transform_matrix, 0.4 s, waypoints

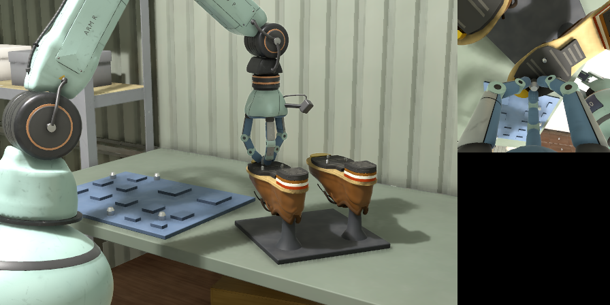R 409 -186 953, 0 0 -100, -97 24 0, 15, tips 0 -14 146, 14 7 147, -14 7 147. Base. Camera -780 -982 1295, 78 59 -23, 60 -80 -1
matrix: -0.241 -0.971 0.000 0.409 -0.971 0.241 0.002 -0.186 -0.002 0.000 -1.000 0.953; gripper: 0.015; thumb: 0.000 -0.014 0.146; index: 0.014 0.007 0.147; middle: -0.014 0.007 0.147
base: 0.000 0.000 0.000

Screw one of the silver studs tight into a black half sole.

matrix: 0.358 -0.934 0.002 0.409 -0.934 -0.358 -0.003 -0.185 0.004 -0.001 -1.000 0.954; gripper: 0.021; thumb: 0.000 -0.018 0.146; index: 0.017 0.009 0.147; middle: -0.016 0.009 0.146
